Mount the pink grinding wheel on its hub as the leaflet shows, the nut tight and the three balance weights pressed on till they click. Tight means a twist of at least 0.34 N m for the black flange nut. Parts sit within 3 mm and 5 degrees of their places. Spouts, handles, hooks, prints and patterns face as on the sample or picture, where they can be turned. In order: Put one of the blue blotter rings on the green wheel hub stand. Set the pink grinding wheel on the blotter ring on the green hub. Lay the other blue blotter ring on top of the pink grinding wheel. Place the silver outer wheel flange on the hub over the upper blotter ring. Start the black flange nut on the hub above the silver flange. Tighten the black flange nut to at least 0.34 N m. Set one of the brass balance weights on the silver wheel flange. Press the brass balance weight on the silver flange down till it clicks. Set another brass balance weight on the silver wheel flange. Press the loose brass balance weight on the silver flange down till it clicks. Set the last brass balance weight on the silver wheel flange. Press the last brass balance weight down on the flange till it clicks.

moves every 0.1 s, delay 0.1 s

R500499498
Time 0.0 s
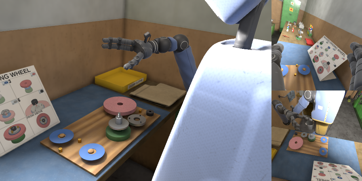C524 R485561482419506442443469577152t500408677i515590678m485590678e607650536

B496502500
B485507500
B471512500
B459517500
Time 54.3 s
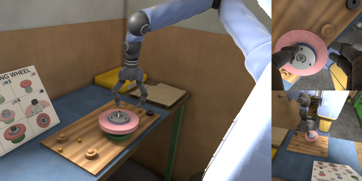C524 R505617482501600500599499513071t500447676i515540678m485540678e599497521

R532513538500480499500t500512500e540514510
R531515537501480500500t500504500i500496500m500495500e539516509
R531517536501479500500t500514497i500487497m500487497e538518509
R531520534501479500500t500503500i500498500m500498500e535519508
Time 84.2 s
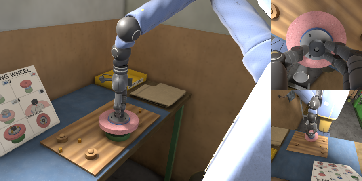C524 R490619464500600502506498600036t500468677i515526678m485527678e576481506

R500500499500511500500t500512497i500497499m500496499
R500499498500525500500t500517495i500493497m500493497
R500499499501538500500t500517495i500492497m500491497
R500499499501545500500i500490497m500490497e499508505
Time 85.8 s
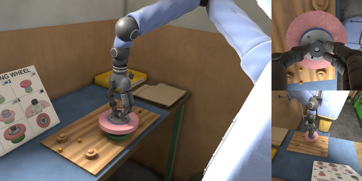C524 R490619465501600499567498426033t500470677i515525678m485526678e579495515

R500498497500545499500e502500501
R500498497500546500500
R500498497501547500500e504510507
R500498497501548500500
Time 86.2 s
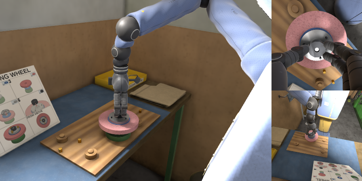C524 R490619465500600498505498400033t500470677i515525678m485526677e580496516

R499498497500548500500e502508504
R499498498500548500500
R499498498501547500500
R499498498501548500500e501508504
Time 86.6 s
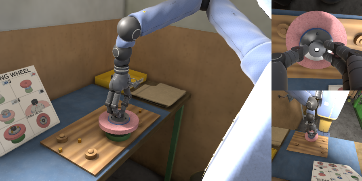C524 R490619465499600498432498427033t500470677i515525678m485526677e580501518

R499498498500548500500
R499498498500548500500e501507504
R499498499501547500500
R499498499501544500500e499500500
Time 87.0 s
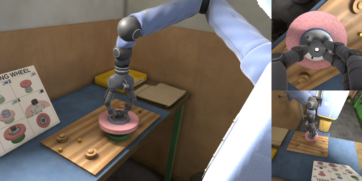C524 R490619465498600499400498491033t500470677i515525678m485526677e580503520

R499498499501529500500e500494497
R499498499500512500500
hold
hold
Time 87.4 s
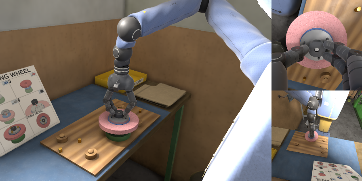C524 R490619464498600500403498526033t500470677i515525678m485526677e580501519

Rt500510498i500495499m500495499
R499497499t500502500i500499500m500499500
R500496499t500499500i500501500m500501500
R500496499501496501500t500498500i500503500m500503500
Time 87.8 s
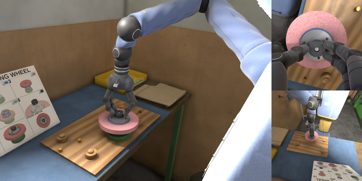C524 R490619464498600500403498526034t500469677i515526678m485526678e580501519

R500497499501480501500t500497499i500504500m500504500e502497499
R500497498500463500500t500496499i500506500m500505500
R500498498500454500500i500505500m500504500e502495498
R500499498500452500500t500499500m500503500
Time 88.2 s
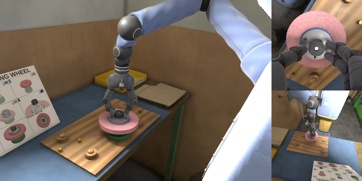C524 R490618465498600500402498479044t500465676i515531678m485531678e581499518

R500498498500452500500i500502500e501496498
R500498499500452500500
R500498499499452500500m500501500e501494497
R500499498499451500500
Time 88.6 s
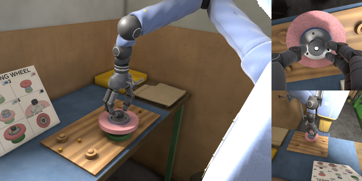C524 R490618465498600498433498426045t500465677i515533678m485533678e581497517

R500499498500452500500
R500499498500452500500e497493495
R500498498500452500500
R500498498500452500500e498492495
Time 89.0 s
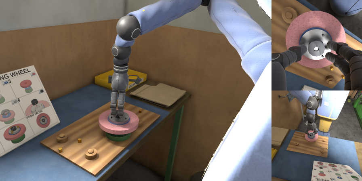C524 R490618464500600497500497400046t500465677i515533678m485533678e580494515

R500499499500452500500
R500499499500452500500e498492495
R500499499500452500500
R500498499500452500500e498491495
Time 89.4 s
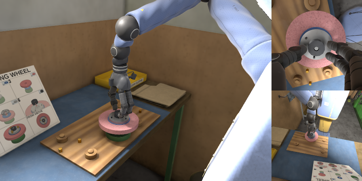C524 R490618464502600498566498425046t500465677i515533678m485533678e578490512

R500498499500452500500
R501499498500452500500e498491494
R500499498499452500500
R500498499499452500500e499491494
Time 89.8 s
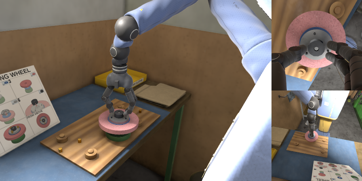C524 R490618464503600500600497497046t500465677i515533678m485533678e577484508

R500499499500452501500
R500498498500452501500e499491493
R500498499500452500500
R500498498500452500500e499492494
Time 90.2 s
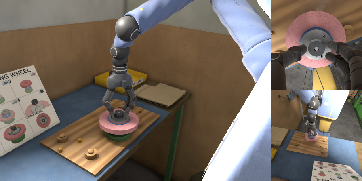C524 R490618465502600501582498557046t500465677i515533678m485533678e576481505

R500499498500452500500
R500499499500453500500e500492494
R500499499499457500500
R501499499500473500500
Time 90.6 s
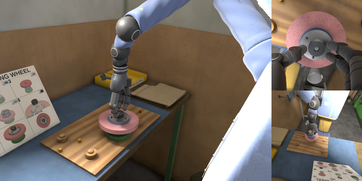C524 R490618465501600502525498597046t500465677i515533678m485533678e575476502

hold
R500498498500499500500
R499498498
Rt500504500i500496500m500497500
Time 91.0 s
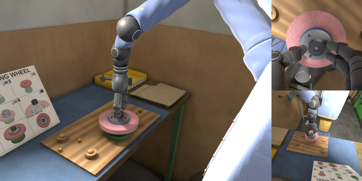C524 R490618465500600502510498600046t500465677i515533678m485533678e576475502

Rt500505500i500495500m500490500
R500500499t500505500i500495500m500495500e501510508
R500501499t500505500i500495500m500496500e502515512
Rt500501500i500495500m500497500e502515512
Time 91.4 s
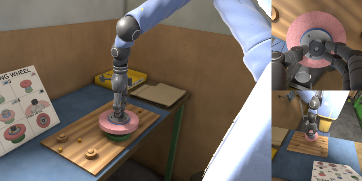C524 R490618464500600502510498600036t500470677i515528678m485527678e576477502

R500501499t500502499i500499500m500499500
R500502498500501500500t500505498i500498499m500497499
R501501498501505500500
R501501499501511500500t500505499
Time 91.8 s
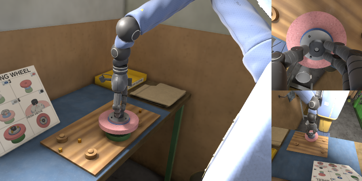C524 R490619464500600502513498599033t500471676i515526678m485526678e576480505

R500501499500524500500
R500500499500538500500
R500500499501546500500e499509506
R501501499501549499500
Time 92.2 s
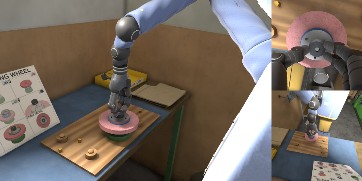C524 R490619464501600501551498586032t500471676i515525677m485526677e576483507

R501500499501550499500e499511507
R501501499501550500500
R501501499501550500500e502512508
R501500499500551500500
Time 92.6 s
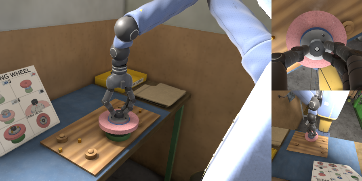C524 R490619464502600501596498529032t500471676i515525677m485525677e576487510

R501500498500550500500e502512508
R501501498501550499500
R501501498501548499500e501511507
R501501499500548500500
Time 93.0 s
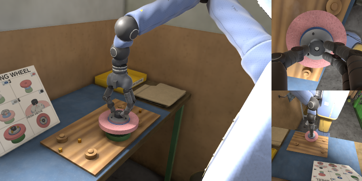C524 R490619464502600499586498449032t500471676i515525677m485525677e578492513

R501500498500548500500e504512508
R501501498500548499500
R501501498500548499500e502511506
R501500498500548499500e503506503
